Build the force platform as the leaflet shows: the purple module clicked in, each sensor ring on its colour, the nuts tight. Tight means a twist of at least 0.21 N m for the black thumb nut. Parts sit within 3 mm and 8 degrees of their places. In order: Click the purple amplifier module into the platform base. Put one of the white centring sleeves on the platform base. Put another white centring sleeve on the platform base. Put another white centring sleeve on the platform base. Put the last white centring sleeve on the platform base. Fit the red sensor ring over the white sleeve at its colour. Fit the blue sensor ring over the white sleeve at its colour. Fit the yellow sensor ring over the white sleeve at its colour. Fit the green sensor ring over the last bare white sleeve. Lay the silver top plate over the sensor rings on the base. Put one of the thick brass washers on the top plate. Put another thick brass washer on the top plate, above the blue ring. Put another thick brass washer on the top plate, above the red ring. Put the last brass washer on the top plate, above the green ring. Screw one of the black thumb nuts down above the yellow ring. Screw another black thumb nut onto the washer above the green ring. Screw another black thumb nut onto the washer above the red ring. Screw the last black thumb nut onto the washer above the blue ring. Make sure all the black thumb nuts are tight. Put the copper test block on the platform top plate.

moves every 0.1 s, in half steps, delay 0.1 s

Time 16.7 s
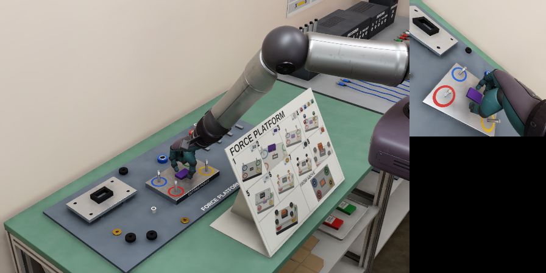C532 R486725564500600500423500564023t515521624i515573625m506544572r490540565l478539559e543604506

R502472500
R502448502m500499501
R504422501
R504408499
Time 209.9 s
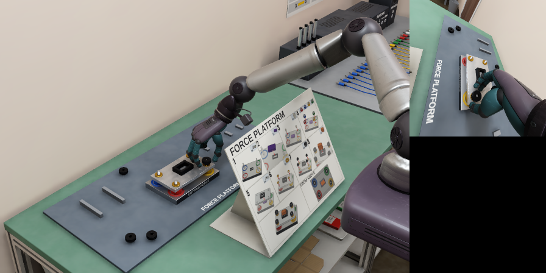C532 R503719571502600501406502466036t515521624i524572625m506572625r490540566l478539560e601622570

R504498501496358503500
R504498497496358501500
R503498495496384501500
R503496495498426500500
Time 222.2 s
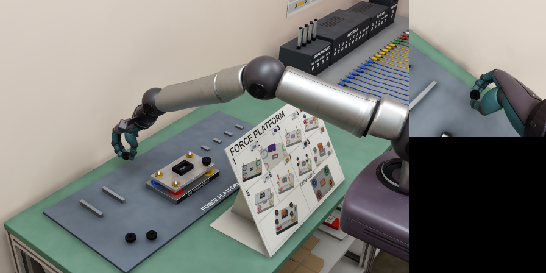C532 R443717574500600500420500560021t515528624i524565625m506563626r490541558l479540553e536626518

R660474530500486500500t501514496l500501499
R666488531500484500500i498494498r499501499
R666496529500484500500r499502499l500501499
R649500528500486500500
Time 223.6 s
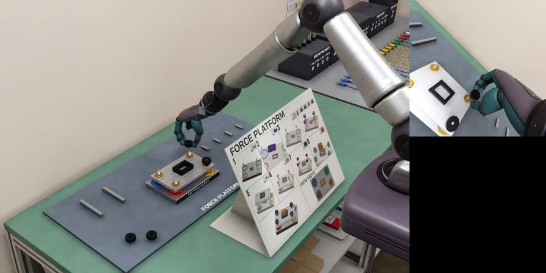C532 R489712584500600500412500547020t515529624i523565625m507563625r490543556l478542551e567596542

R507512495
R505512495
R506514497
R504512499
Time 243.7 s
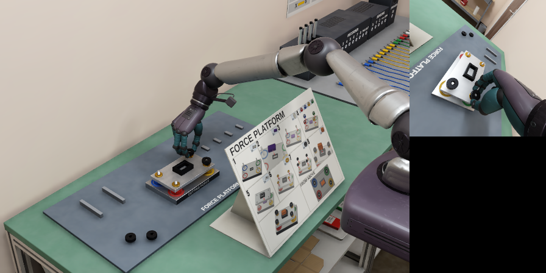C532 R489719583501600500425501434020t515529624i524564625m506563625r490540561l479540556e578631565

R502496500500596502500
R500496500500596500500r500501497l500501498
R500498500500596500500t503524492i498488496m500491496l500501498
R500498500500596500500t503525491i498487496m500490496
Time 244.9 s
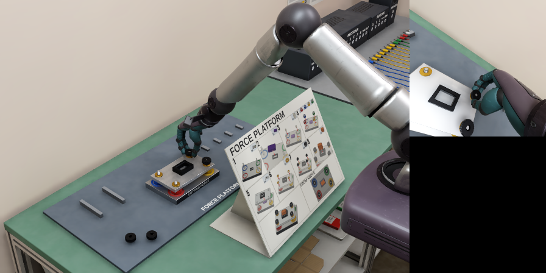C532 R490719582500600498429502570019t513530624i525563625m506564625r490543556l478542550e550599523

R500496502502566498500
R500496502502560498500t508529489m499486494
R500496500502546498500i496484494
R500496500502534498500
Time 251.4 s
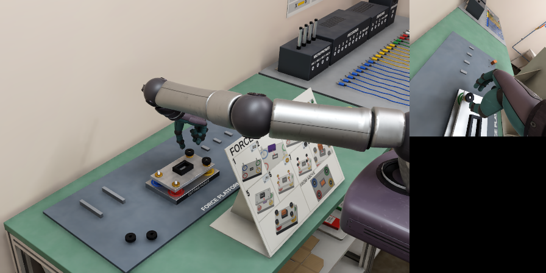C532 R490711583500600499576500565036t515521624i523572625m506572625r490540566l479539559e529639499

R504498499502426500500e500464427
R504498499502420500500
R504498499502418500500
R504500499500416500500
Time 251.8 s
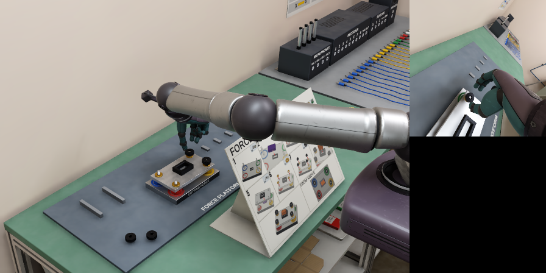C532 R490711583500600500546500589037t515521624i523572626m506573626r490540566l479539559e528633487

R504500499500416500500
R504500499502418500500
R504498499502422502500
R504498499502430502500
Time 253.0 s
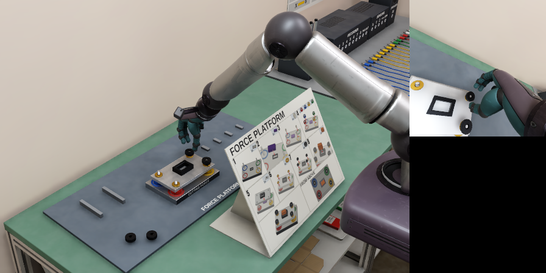C532 R490712583501600500445501583037t515521624i523572626m506573626r490540566l479539559e546597512

hold
hold
hold
R504516501
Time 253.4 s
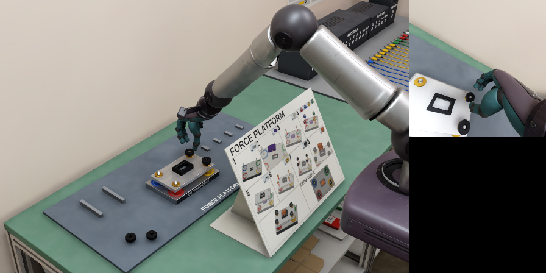C532 R490711583500600500438500578037t515521624i523572626m506573626r490540566l479539559e548596515

R502532502
R502542502
R502538502
R504524499
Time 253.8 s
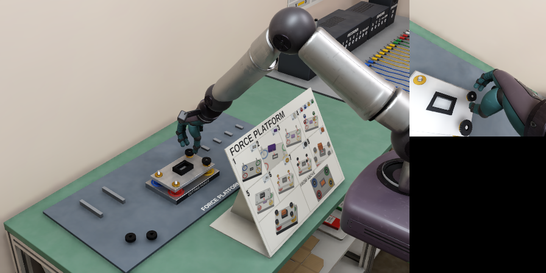C532 R490715583500600500438500578037t515521624i523572626m506573626r490540566l479539559e547598517

R504512499
hold
hold
hold
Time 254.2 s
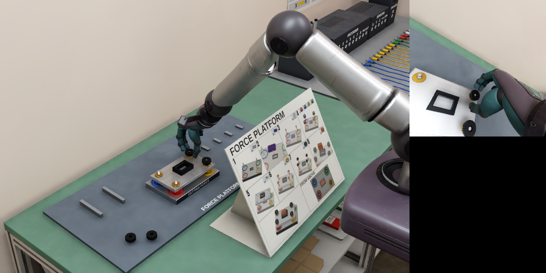C532 R490719583500600500438500579037t515521624i523572626m506573626r490540566l479539559e546600518

hold
hold
R502500500
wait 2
R500498500t500506500i500495500m500495500
hold
Ri500495500m500494500
Rt500504500i500495500m500494500
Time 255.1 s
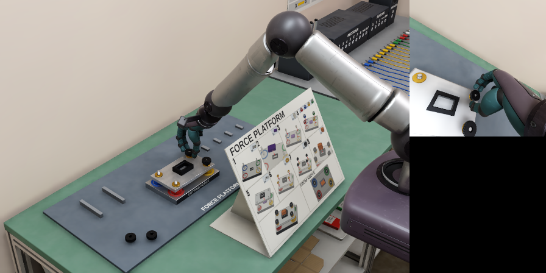C532 R490719583500600500438500579029t515525624i523569626m506569626r490540566l479539559e546600518

Rt500499500i500495500m500494500
Ri500494500m500494500
Rt500502499i500499499m500499499
Rt501514497i500495498m500495497r500500499l500500499
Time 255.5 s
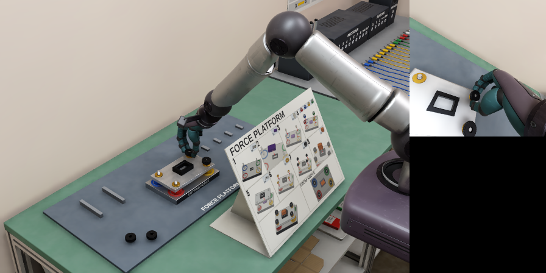C532 R489719583500600500438500579024t515525625i523564626m506564626r490540566l479539559e546600518

Rt502525492i499491496m499490495r500500497l501500498
Rt503531489i498486496m499486494l501500497
Ri498486495r500500497
Rr500500497l501500497
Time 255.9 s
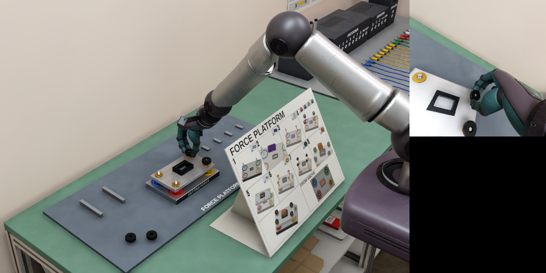C532 R490719583500600500438500579020t515528624i524563625m506563625r490540564l479539557e546601518

Rt503521493i498489496m500491496
Rt503520494i498490497r500500497l500500498
Rr499500497l500500498
hold
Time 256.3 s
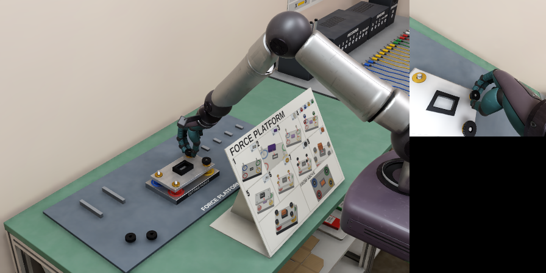C532 R490719583500600500438500579020t514528624i524563625m506562625r491540561l480539555e546601518

R502500500500508500500r500501497l500501498
R502500500500522500500
R502500500500536500500
R502500500500544500500t504524492i498489496m499490496r499501499l500501499
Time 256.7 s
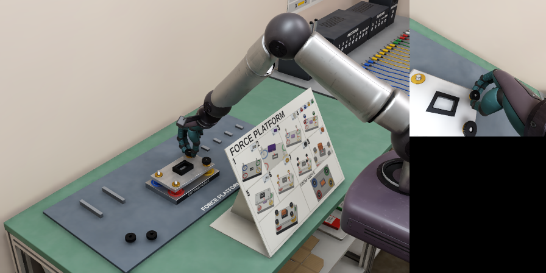C532 R490719583500600500441500581020t514528624i524563625m506562625r490541557l479540552e545601515

R502498500500548500500t505526491i498487496m499488495
R504498499502548500500t506529489i497487495m499487494r499501499e444578391
R504498499502548500500r500502499l500501500
R504498499502548500500t508528489
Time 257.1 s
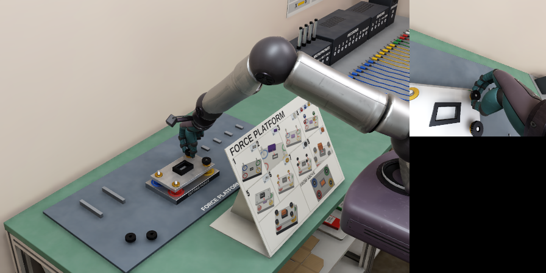C532 R490719583500600499459501591019t513528624i524562625m506563625r490542556l478541551e536610500

R504498501500550500500m500486494
R506496501500550500500
R506496499502544500500t512528490
R506498499502534500500
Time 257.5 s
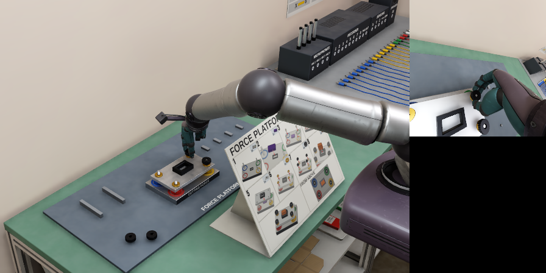C532 R489719583500600499487501599018t509529623i524562625m506563625r490543556l478542551e530622488

R504498499500494500500t514528490i498487496
R504498501
Rt515528489
hold
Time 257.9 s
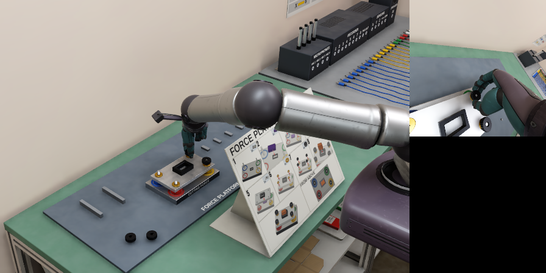C532 R490719583500600500493500600018t511529624i525562625m506564625r490543556l478542551e530624486

Ri496486495m499485493
Rt510520493i497490496m499489495
Rt503506499i499497499m500497499
Rt500499500i501501500m500501500
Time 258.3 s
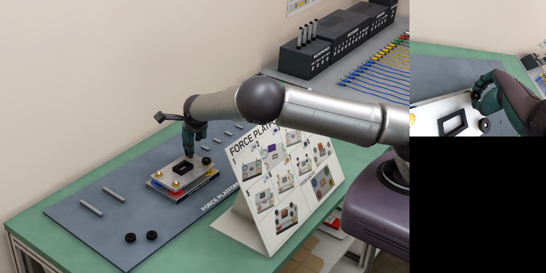C532 R489719583500600500490500599019t512529624i524562625m506563625r490543556l478542551e530623487

Rt500497500i501504500m500504500
Rt501496500i500506500m500505500
Rt503491500i500511500m500510500r500499502l500500503
Rt503493500i499509500m500507500r500498506l500499504
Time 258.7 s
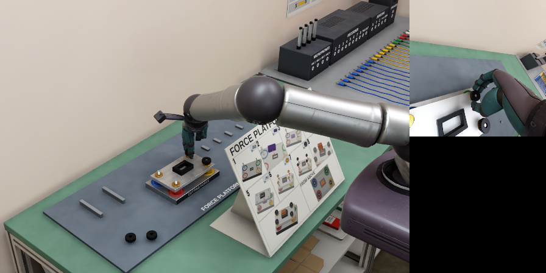C532 R490719583500600500491500600028t512525624i525567625m506568625r490543556l478542551e530623487

Rt502496500i499505500r500498504l501497504
Rr500498506l501498505
Rr500499505l500500503
Rl500500503
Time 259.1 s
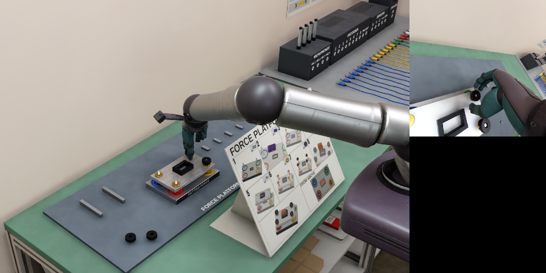C532 R490719583500600500491500600040t514519624i524574625m506574625r490541561l479539556e530623487

hold
R502492498r500500501
R501474492l501500501
R497454476
R486450439
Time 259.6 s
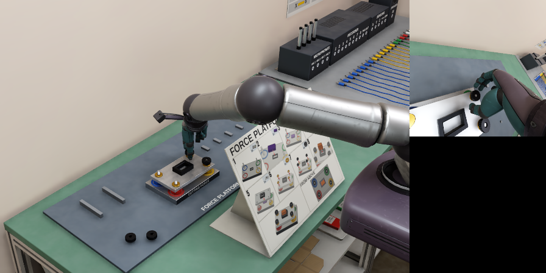C532 R489718582500600500491500600040t514519624i524574625m506574625r490540566l478539559e530623486

R476456398500502500500
R465474364
R462484346500504500500
R460494340500504500500
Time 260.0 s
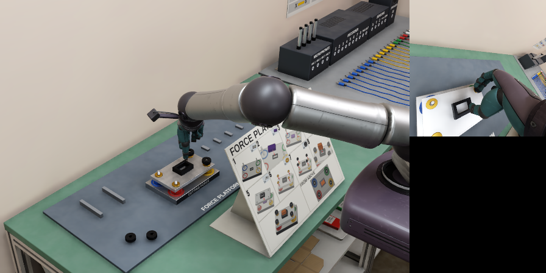C532 R486711570499600500491500600040t514519624i524574625m506574625r490540566l479539560e532619474

R461498338500504500500e530526379
R459498336500504500500e534530384
R459498336e537534392
R459498334500504500500
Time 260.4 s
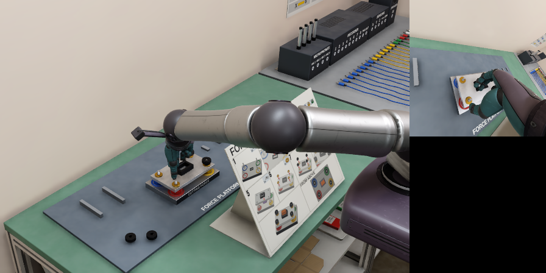C532 R480710547499600500493500600040t514519624i524574625m506574625r490540566l479539560e537622455

R459500336
R462510342500504498500
R464522356
R475542390
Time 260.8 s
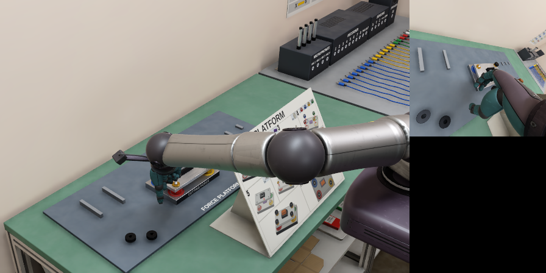C532 R473710521499600500495500600040t514519624i524574625m506574625r490540566l479539560e543627440

R484550430498502500500
R495542464
hold
hold
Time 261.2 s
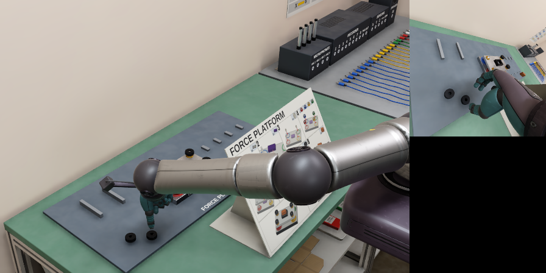C532 R468718504500600500497500600040t514519624i524574625m506574625r490540566l479539560e545633436

R502500498
hold
hold
R502516502
R502534502
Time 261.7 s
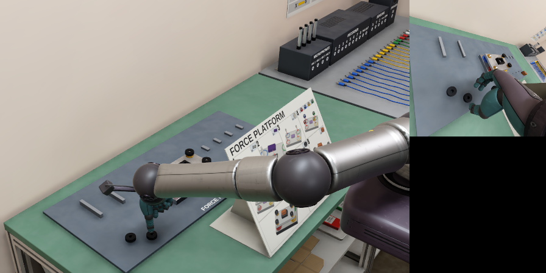C532 R468719503500600500497500600040t514519624i524574625m506574625r490540566l479539560e544634436

R502550502e492544503
R502554502e494544503
R502546502
R502534502
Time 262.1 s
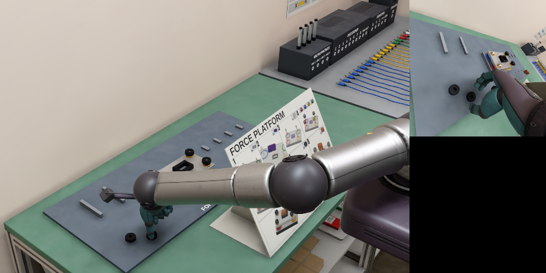C532 R468724503500600499497501600040t514519624i524574625m506574625r490540566l479539560e544639436

R502520502
hold
hold
hold
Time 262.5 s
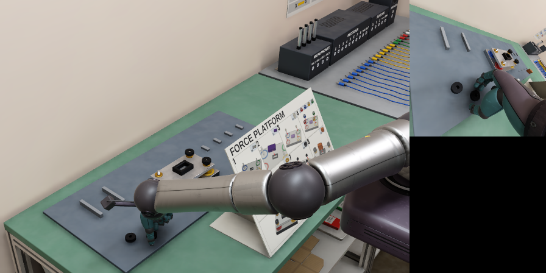C532 R468730503500600500497500600040t514519624i524574625m506574625r490540566l479539560e543642437

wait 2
Rt501504501i500496501m500495500
hold
Rt501505500i500495500m500495500
Rt500505500i500493500m500495500
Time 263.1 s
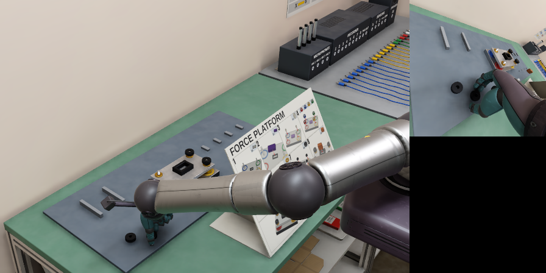C532 R468730503500600500497500600034t515522625i524571626m506570625r490540566l479539560e543642437

Rt500506500i500493500m500495500
Ri500494500m500495500
Rt500501500i500493500m500495500
Ri499498500m500495500
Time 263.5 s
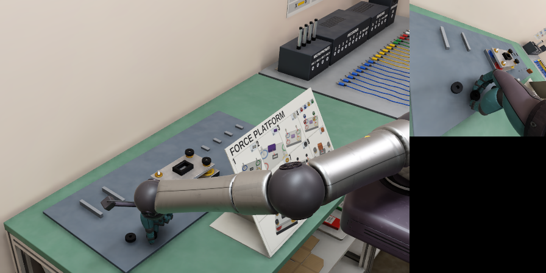C532 R468730503500600500497500600023t515526625i524565626m506565626r490540566l479539560e543642437

Rt500507499i499496499m500498499
Rt501514497i499495498m500497498r500500497l500500498
Rt502519495i499492497m500496497
Rt502517495m500494497r500500497l501500497
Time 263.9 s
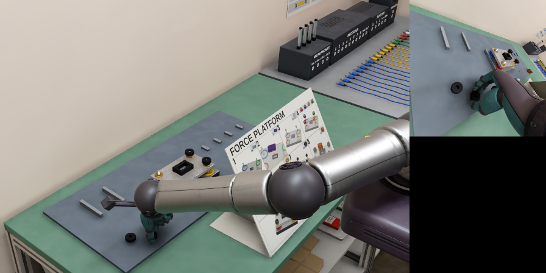C532 R468730503500600500497500600021t515527625i524563626m506563625r490540565l479539559e543642437

R502494500t501517495i498490497m500492497r500500497
R502474500r500500497l501500498
R504448501502498500500t501516496r500500497l500500498
R506414513502486500500
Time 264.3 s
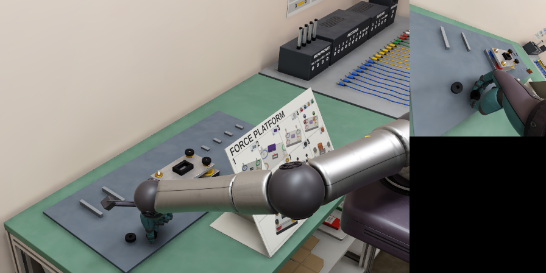C532 R468729503500600500497500600020t515529624i524563626m506563625r490540561l479539556e543641437

R512392531500470500500r500501497l500500498
R522400568500456500500
R535426604500446500500r500501498l500501498
R545458635500442500500
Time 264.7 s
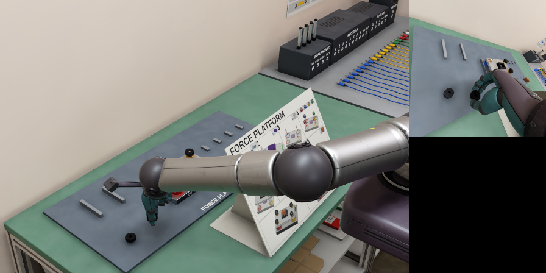C532 R469717506500600500488500599020t515528625i524563626m506563625r490540559l479540554e545628436

R549480649500440500500r499501498l500501498
R551492650502442500500
R548496643502444502500
R541500621502452502500r500502499l500501499
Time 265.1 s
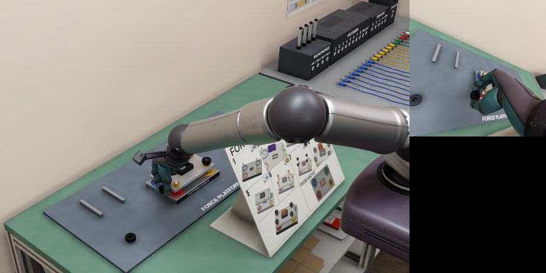C532 R476711529501600499454501589020t515528625i524563626m506563625r490541556l478541552e542608455

R531500595502462502500
R518500558502474502500
R510498529
R505498509500494502500
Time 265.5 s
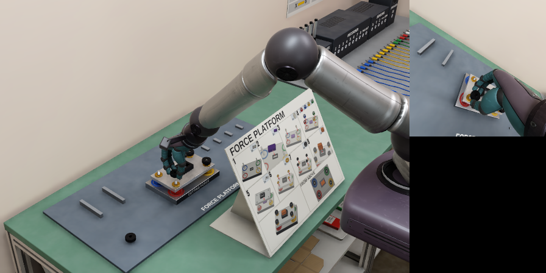C532 R481711546501600500435500576020t515528625i524563626m506563625r490543556l478542551e543595483

hold
hold
hold
R502498502
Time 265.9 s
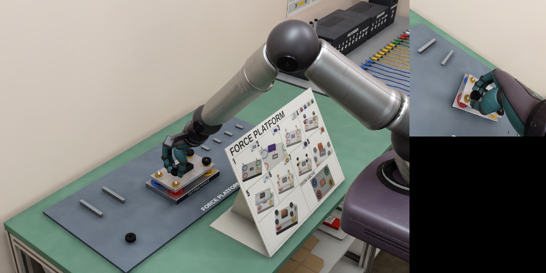C532 R481711547500600500433500574020t515528625i524563626m506563625r490543556l478542551e543594486

hold
R502500500
R502504498
R501508496
R501512494
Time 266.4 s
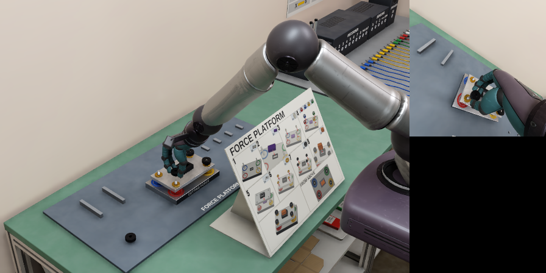C532 R481712547500600500433500574020t515528625i524563626m506563625r490543556l478542551e543594486

R501512496
R502512498
R502512500
R504512499
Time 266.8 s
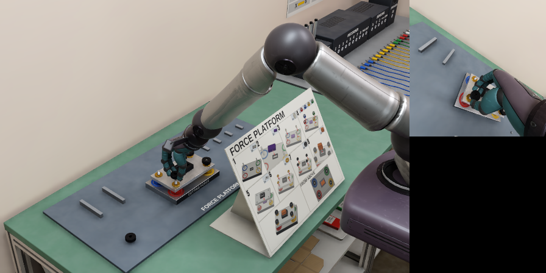C532 R481714547500600500433500574020t515528625i524563626m506563625r490543556l478542551e542595486

R504512499
R504512499
R502512500
R502512500
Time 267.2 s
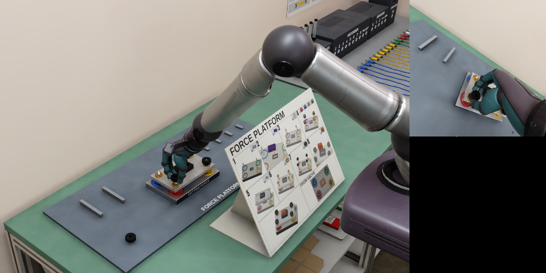C532 R481716546500600500433500574020t515528625i524563626m506563625r490543556l478542551e541597487

hold
hold
hold
hold
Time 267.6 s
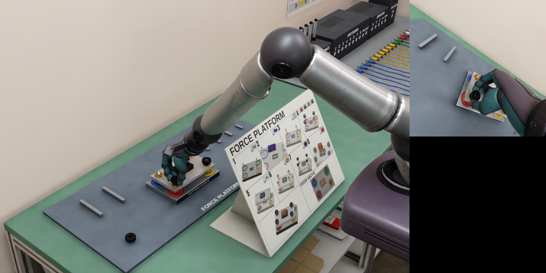C532 R481718547500600500433500574020t515528625i524563626m506563625r490543556l478542551e541598487

R504502501500532500500
R504502501500566500500e465600349
R502500502500596500500
R502498500500614500500
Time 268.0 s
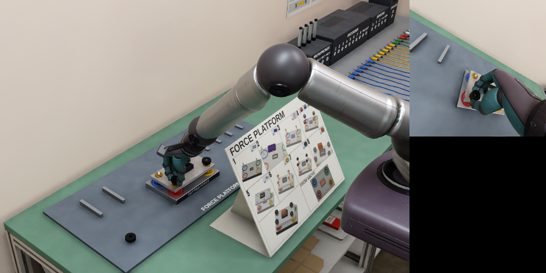C532 R481718547500600499449501586020t515528625i524563626m506562625r490543556l478542551e538603478

R502496500502626500500t502517495m500494498
R502498500502632500500
R502498498504634499500
R502498500504636499500
